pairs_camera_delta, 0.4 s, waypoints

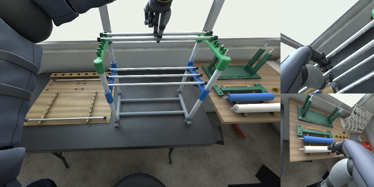R 470 20 338, 0 66 75, 56 -62 55, 96, tips 15 -12 123, 21 106 124, 4 106 125, -13 107 122, -28 104 102. L 65 -206 430, -4 66 75, 2 75 -66, 7, tips 15 -36 124, 24 -58 125, 7 -58 126, -10 -43 55, -22 -42 51. Base. Head 6 49. Camera 610, 0 -66 -75

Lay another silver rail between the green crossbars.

R: position x=+0 y=+0 z=+0 | L: position x=+0 y=+0 z=+0 grip=+9 thumb thumb_x=+0 thumb_y=+4 thumb_z=+0 index index_x=+0 index_y=-4 index_z=+0 middle middle_x=+0 middle_y=-4 middle_z=+0 ring ring_x=+0 ring_y=+1 ring_z=+0 little little_x=+1 little_y=+1 little_z=+0 | head pan=+0.1 tilt=+0.0
